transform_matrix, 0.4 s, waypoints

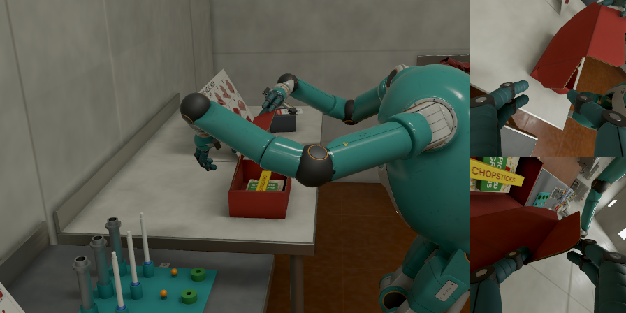R 507 -109 1050, 25 95 -20, -57 31 76, 55, tips 0 -35 145, 12 37 147, -12 36 147. L 569 222 1034, -9 -66 -75, -81 -38 44, 55, tips 0 37 145, 12 -35 146, -12 -36 147. Base. Camera 261 1567 1548, 19 -92 -35, -98 -18 -5
right matrix: -0.784 -0.567 0.253 0.507 0.080 0.312 0.947 -0.109 -0.616 0.762 -0.199 1.050; gripper: 0.055; thumb: 0.000 -0.035 0.145; index: 0.012 0.037 0.147; middle: -0.012 0.036 0.147
left matrix: 0.574 -0.814 -0.090 0.569 -0.647 -0.383 -0.660 0.222 0.502 0.437 -0.746 1.034; gripper: 0.055; thumb: 0.000 0.037 0.145; index: 0.012 -0.035 0.146; middle: -0.012 -0.036 0.147
base: 0.000 0.000 0.000

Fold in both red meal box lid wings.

right matrix: -0.653 -0.703 0.280 0.524 0.030 0.345 0.938 -0.110 -0.756 0.622 -0.204 1.004; gripper: 0.056; thumb: 0.000 -0.038 0.145; index: 0.012 0.034 0.147
left gripper: 0.056; index: 0.012 -0.036 0.146
base: 0.000 0.000 -0.001
